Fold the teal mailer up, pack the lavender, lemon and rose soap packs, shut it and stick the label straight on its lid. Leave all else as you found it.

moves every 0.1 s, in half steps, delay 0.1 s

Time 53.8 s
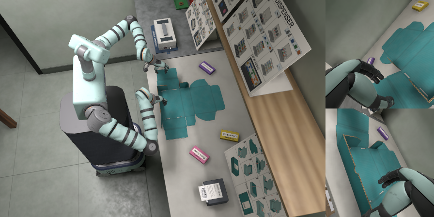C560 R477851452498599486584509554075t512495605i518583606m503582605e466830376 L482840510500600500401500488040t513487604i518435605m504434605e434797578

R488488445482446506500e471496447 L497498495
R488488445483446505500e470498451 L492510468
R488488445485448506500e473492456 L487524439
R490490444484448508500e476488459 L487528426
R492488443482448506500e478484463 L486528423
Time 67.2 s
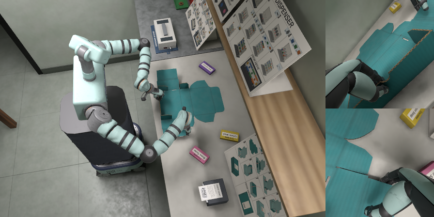C560 R511873423447582523575558467044t512511605i518568605m503568605e465819365 L477867476500600500401500488000t514466603i519457606m502456605e453816548

hold
hold
R496474499500502500500i499498500
R493452499
R493444509
R494444521
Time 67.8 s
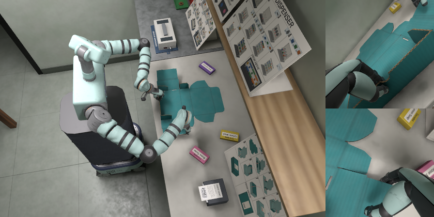C560 R510868422448582524575557466044t513511605i518568605m503568605e466816364 L477868476500600500401500488000t514466603i519458606m503456605e453816548

R495448529
R496452535
R496456540 Lt505468481i495526484
R494460546i501498500e518486532
R495466549
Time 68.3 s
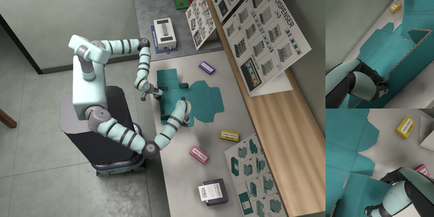C560 R509855430448582523575558466044t513511605i517568605m503568605e470808368 L477868476500600500401500488000t514466603i519458606m503456605e453816548

R493472551
R494478546
R495486539i500498500
R497492523
R499496504
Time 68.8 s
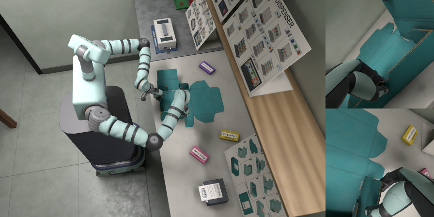C560 R508849443447582523575558466044t513511605i518568605m503568605e474805376 L477868476500600500401500488000t514466603i519458606m503456605e453816548

R500506477
R505518455
R511522450
R519520454
R533520465e495524496
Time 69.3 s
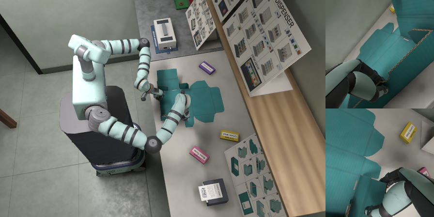C560 R510852436447582524575558466043t513511605i518566605m503568605e472807372 L477868476500600500401500488000t514466603i519458606m503456605e453816548

R548518474i501501500e503524515
R558516484i500501500
R558510494
R534504499i500501500
R510500500i500501500
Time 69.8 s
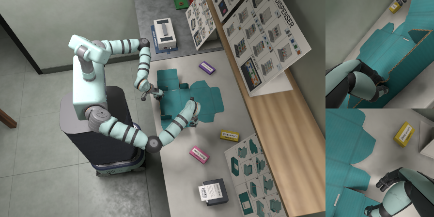C560 R523857429447581524574558467044t513511605i518567605m503568605e473811376 L477868476500600500401500488000t514466603i519458606m503456605e453816548

Lt505468481i495527483m501507497
hold
hold
hold
R498480532
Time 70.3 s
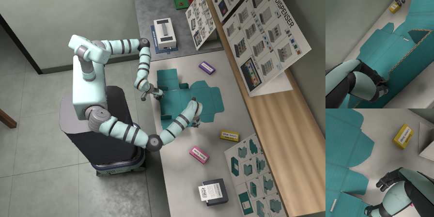C560 R525857429447582524575558466044t513511605i518567605m503568605e473811377 L477868476500600500401500488000t514466603i519458606m503456605e453816548

R500470556500502500500 L498504503
R507494543 L498496503
R517526521 L498486503
R520548500 L497478500
R519558489 L497472498
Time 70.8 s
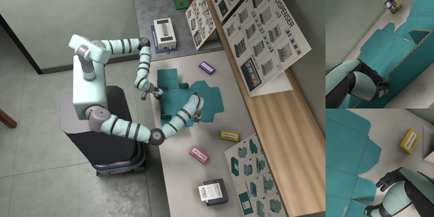C560 R528859437447581524574558466044t513511605i518568605m503568605e476811384 L477866477500600500401500487000t514466603i518458606m503456605e453815548

R511552489 L498468499
R503542492 L497468500
R500534497 L497468500
R497528500 L497470500t504469482i495528483m501508496
R488516506 L497482500
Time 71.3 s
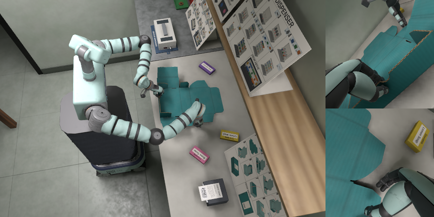C560 R530872435447581524574558466044t513511605i518568605m503568605e475817388 L477858477500600500401500488000t514466603i518458606m503456605e455810548

R477502510
R474496510
R475496509 L497498500
R483496505 L497508500
L497520500
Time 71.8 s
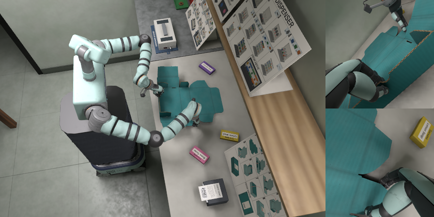C560 R525873438448582524574557466044t513511605i518568605m503568605e474819385 L477857477500600500401500487000t513467604i518458605m504456605e455808548

R499496502 L497526500
L497526500
R497494500 L497524500
L497522500
R497494500i500499500 L498516499
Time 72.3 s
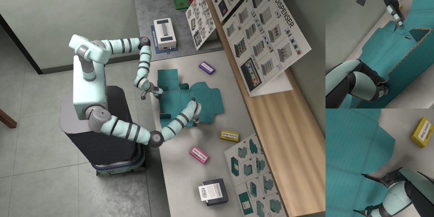C560 R525873438448582524574558466044t513511605i518568605m503568605e474819385 L477865477500600500401500487000t513467604i518458605m504456605e454814548

L498512499
R497494500 L497510500
Ri500498500 L499508502
L499508502
Ri500497500
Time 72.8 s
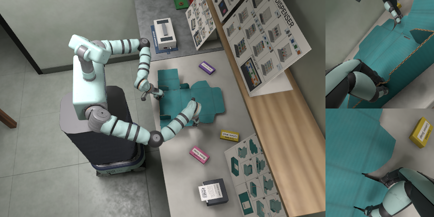C560 R525873438448582524574558466045t513511605i518569605m503568605e474819385 L477868476500600500401500488000t513467604i518459605m504457605e453816548

hold
hold
R498488499i499497500
R498478496500502500500
R498470503
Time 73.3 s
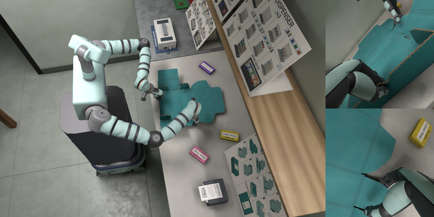C560 R525871437448582524574558466044t513511605i518568605m503568605e474818385 L477868476500600500401500488000t513467604i518459605m504457605e453816548

R499466514i500497500 L499506502t506467481
R499468524
R497472530
R496476535
R496482538
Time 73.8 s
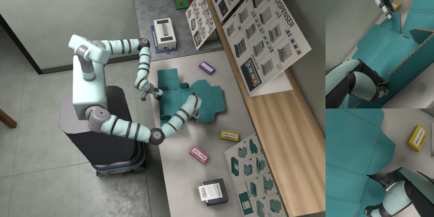C560 R524864443448582524574558465044t513511605i517567606m503568605e476814387 L477868476500600500401500488000t513468604i518459605m504457605e453816548

R496488540i500499499
R495494545
R494504543
R494512543i501500500
R495520539
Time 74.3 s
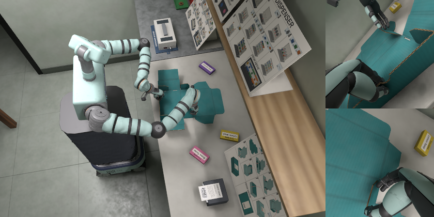C560 R524863454448582524574558465043t513511605i517566605m503568605e477813396 L477868476500600500401500488000t513467604i518459605m504457605e453816548

R496528535
R496532525
R496530518i500501501
R498518509
R498504503
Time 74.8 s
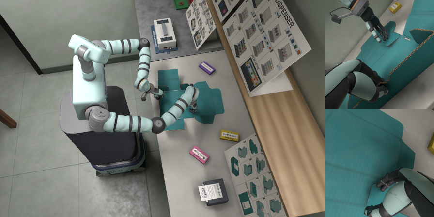C560 R523871462447582524574558465043t513511605i518565605m503568605e477817404 L477867476500600500401500488000t513467604i518459605m504457605e453816548

Ri501503501
Ri501504500
hold
Ri501505500
hold
Ri501506501
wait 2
Ri501507500
hold
Ri501508500
R498498499
R499484492i501508500
R500466484i501508500
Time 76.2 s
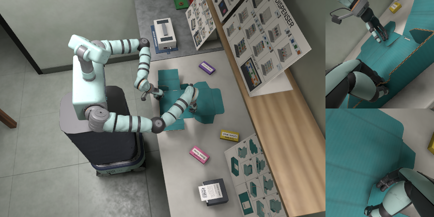C560 R523871462448582525574557465043t513511605i518566605m503568605e477817404 L477868476500600500401500488000t513467604i518459605m504457605e453816548

R499452482i500504500
R499446482i500501500
R500444484i499496500 L496500502
R500446487i499494500 L496494502
R499466492 L497494500
